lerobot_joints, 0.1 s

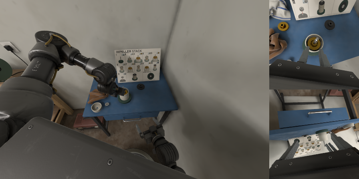R joints -24 -1 -32 130 -5 -49 -13, 346 19 870, 67 57 -47, -65 76 0, 110. L joints 97 38 -118 133 -67 -45 -1, 488 247 934, 54 -3 -84, -5 -100 0, 33. Torso joints 766. Base. Head 18 50. Camera 123 24 1457, 61 20 -77, 31 -95 0
{"right_j1.pos": -24.4, "right_j2.pos": -0.5, "right_j3.pos": -31.9, "right_j4.pos": 130.0, "right_j5.pos": -5.2, "right_j6.pos": -48.8, "right_j7.pos": -12.5, "right_grip.pos": 100, "left_j1.pos": 97.0, "left_j2.pos": 37.7, "left_j3.pos": -118.3, "left_j4.pos": 133.3, "left_j5.pos": -67.5, "left_j6.pos": -45.0, "left_j7.pos": -1.2, "left_grip.pos": 30, "t1.pos": 765.7, "forward.pos": 0.0, "left.pos": 0.0, "turn_left.pos": 0.0, "pan.pos": 17.9, "tilt.pos": 50.1}

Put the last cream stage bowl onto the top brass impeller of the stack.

{"right_j1.pos": -24.3, "right_j2.pos": -0.6, "right_j3.pos": -31.9, "right_j4.pos": 129.9, "right_j5.pos": -5.1, "right_j6.pos": -48.9, "right_j7.pos": -12.6, "right_grip.pos": 100, "left_j1.pos": 99.5, "left_j2.pos": 35.9, "left_j3.pos": -119.9, "left_j4.pos": 138.5, "left_j5.pos": -71.8, "left_j6.pos": -45.2, "left_j7.pos": 7.5, "left_grip.pos": 30, "t1.pos": 765.7, "forward.pos": 0.1, "left.pos": 0.0, "turn_left.pos": 0.0, "pan.pos": 18.0, "tilt.pos": 50.0}
